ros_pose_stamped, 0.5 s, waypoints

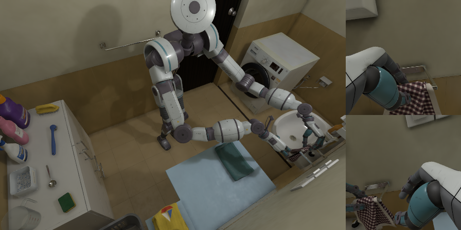R 885 152 1057, 42 64 -64, 90 -40 18, 32, tips 21 32 153, 30 84 155, 6 85 155. L 994 318 1025, 33 -49 -81, -93 -1 -37, 14, tips 21 -41 154, 31 -74 156, 6 -75 155. Base. Camera 754 -751 2055, -40 41 -82, 64 76 6
right_pose: {position: {x: 0.8852, y: 0.1517, z: 1.0571}, orientation: {x: -0.739, y: -0.524, z: -0.394, w: 0.157}}
right_gripper: {position: 0.0323}
right_thumb: {thumb_x: 0.0214, thumb_y: 0.0317, thumb_z: 0.1532}
right_index: {index_x: 0.0300, index_y: 0.0841, index_z: 0.1548}
right_middle: {middle_x: 0.0057, middle_y: 0.0847, middle_z: 0.1550}
left_pose: {position: {x: 0.9939, y: 0.3178, z: 1.0248}, orientation: {x: 0.642, y: -0.702, z: 0.307, w: 0.046}}
left_gripper: {position: 0.0136}
left_thumb: {thumb_x: 0.0214, thumb_y: -0.0407, thumb_z: 0.1538}
left_index: {index_x: 0.0305, index_y: -0.0740, index_z: 0.1560}
left_middle: {middle_x: 0.0058, middle_y: -0.0754, middle_z: 0.1555}
base: {forward: 0.0000, left: 0.0000, turn_left: 0.000}

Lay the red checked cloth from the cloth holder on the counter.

right_pose: {position: {x: 0.8848, y: 0.1517, z: 1.0581}, orientation: {x: -0.739, y: -0.524, z: -0.394, w: 0.157}}
right_gripper: {position: 0.0321}
right_thumb: {thumb_x: 0.0211, thumb_y: 0.0312, thumb_z: 0.1537}
right_index: {index_x: 0.0300, index_y: 0.0840, index_z: 0.1549}
right_middle: {middle_x: 0.0056, middle_y: 0.0847, middle_z: 0.1545}
left_pose: {position: {x: 0.9939, y: 0.3178, z: 1.0288}, orientation: {x: 0.639, y: -0.702, z: 0.309, w: 0.051}}
left_gripper: {position: 0.0000}
left_thumb: {thumb_x: 0.0225, thumb_y: -0.0565, thumb_z: 0.1498}
left_index: {index_x: 0.0292, index_y: -0.0614, index_z: 0.1515}
left_middle: {middle_x: 0.0060, middle_y: -0.0694, middle_z: 0.1529}
base: {forward: -0.0002, left: 0.0001, turn_left: 0.000}
